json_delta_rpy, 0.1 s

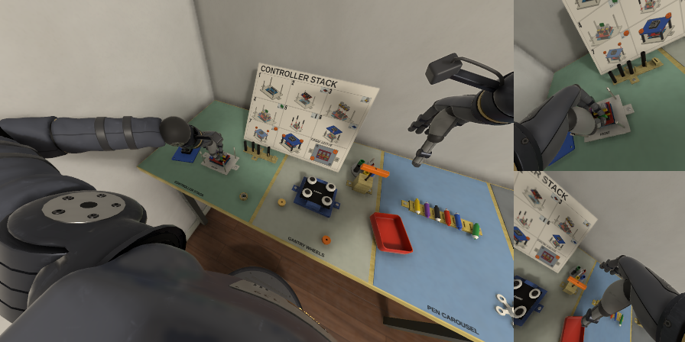R 524 -158 1093, 0 0 -100, 100 0 0, 96, tips 15 -12 123, 21 106 124, 4 106 125, -13 107 122, -28 104 102. L 432 352 881, 1 -12 -99, -98 -20 1, 0, tips 13 -40 124, 16 -56 125, 7 -45 64, -10 -42 57, -22 -41 52. Head 27 53. Camera 116 34 1361, 53 27 -80, 45 -89 0

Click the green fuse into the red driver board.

{"left": {"position": {"x": -0.1, "y": 0.4, "z": 0.2}, "rotation": {"roll": -1.9, "pitch": 0.2, "yaw": 0.2}}}
